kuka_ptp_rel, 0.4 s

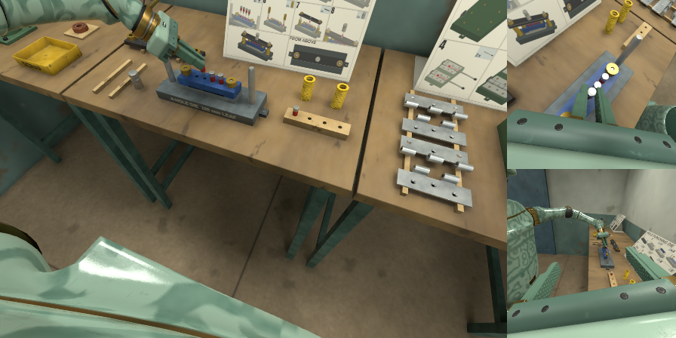R joints 52 40 6 97 -92 116 -94, 453 -259 1231, 2 100 -9, 95 1 30, 110. L joints 106 58 -118 67 -47 61 -93, 610 368 969, 36 -61 -71, -86 -51 1, 13. Torso joints 308. Base. Camera 143 27 1330, 51 21 -84, 38 -92 0

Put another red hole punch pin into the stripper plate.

L: PTP_REL {A1 -3.18, A2 -0.21, A3 1.34, A4 -0.99, A5 1.60, A6 -1.55, A7 -2.20}
L: GRIP(7.4)
